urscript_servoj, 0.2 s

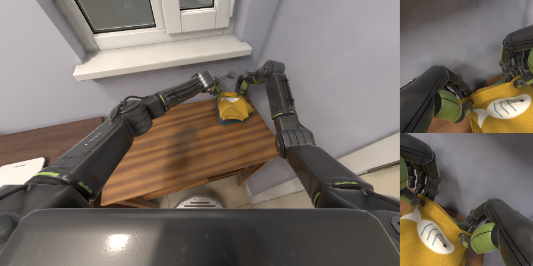R joints 51 14 -13 58 35 -71 -9, 671 -209 90, -3 15 -99, 96 27 1, 3, tips 16 40 123, 21 57 125, 4 58 125, -12 51 122, -28 54 109. L joints 69 -1 -77 51 38 -46 73, 662 -105 92, 9 -39 -91, -100 -5 -7, 4, tips 16 -40 122, 21 -60 124, 5 -59 125, -12 -56 121, -28 -58 109. Torso joints 420. Base. Head 0 57. Camera 94 -2 595, 54 0 -84, 0 -100 0
servoj([0.8849, 0.2430, -0.2325, 1.0103, 0.6076, -1.2370, -0.1650]) # right
rq_move(248) # right
set_thumb([0.016, 0.040, 0.123]) # right
set_index([0.021, 0.057, 0.125]) # right
set_middle([0.004, 0.058, 0.125]) # right
set_ring([-0.012, 0.051, 0.122]) # right
set_little([-0.028, 0.054, 0.109]) # right
servoj([1.1979, -0.0183, -1.3516, 0.8844, 0.6599, -0.8054, 1.2678]) # left
rq_move(243) # left
set_thumb([0.016, -0.040, 0.122]) # left
set_index([0.021, -0.060, 0.124]) # left
set_middle([0.005, -0.059, 0.125]) # left
set_ring([-0.012, -0.056, 0.121]) # left
set_little([-0.028, -0.058, 0.109]) # left
set_torso([0.420])
set_base([0.000, 0.000, 0.0000])
set_head([0.0008, 1.0016])

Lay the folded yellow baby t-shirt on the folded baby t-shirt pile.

servoj([0.8827, 0.2426, -0.2333, 1.0161, 0.6061, -1.2396, -0.1614]) # right
rq_move(255) # right
set_thumb([0.016, 0.051, 0.119]) # right
set_index([0.020, 0.049, 0.122]) # right
set_middle([0.004, 0.054, 0.123]) # right
set_ring([-0.013, 0.051, 0.122]) # right
rq_move(255) # left
set_thumb([0.016, -0.048, 0.119]) # left
set_index([0.021, -0.055, 0.123]) # left
set_middle([0.005, -0.056, 0.123]) # left
set_little([-0.028, -0.059, 0.109]) # left
